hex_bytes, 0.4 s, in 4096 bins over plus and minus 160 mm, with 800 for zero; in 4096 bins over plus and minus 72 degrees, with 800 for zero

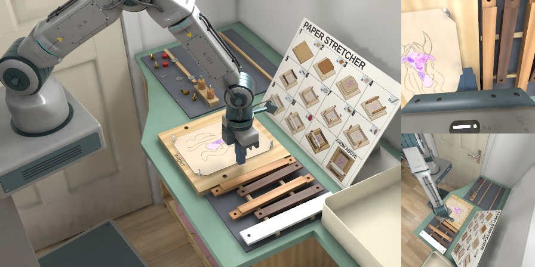R 39 1016 1092, 0 100 0, 45 0 -89, 0. Base. Camera 1065, -4 64 76, 100 7 0

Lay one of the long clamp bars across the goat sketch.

80080188C800800800FFF800800800
